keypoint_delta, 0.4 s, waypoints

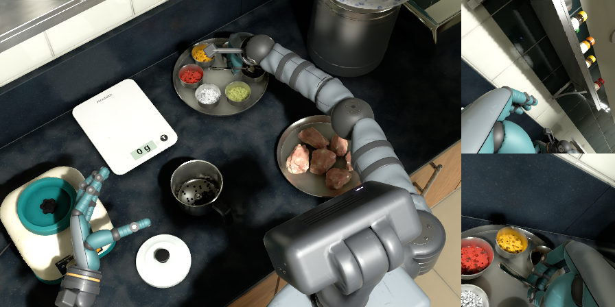R 19 1250 945, -13 99 -2, -11 0 99, 3, tips 15 38 124, 24 55 125, 7 55 125, -10 42 58, -22 41 52. L -180 1022 486, 75 -14 64, 65 23 -72, 96, tips 15 12 123, 21 -106 124, 4 -106 125, -13 -107 122, -28 -104 102. Camera 2132, 1 87 49, 100 -1 0

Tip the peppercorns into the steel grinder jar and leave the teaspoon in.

R495498494509502515510500506t500507498i500498500m500497498r501499500l500500500 L501500500499499501499499501
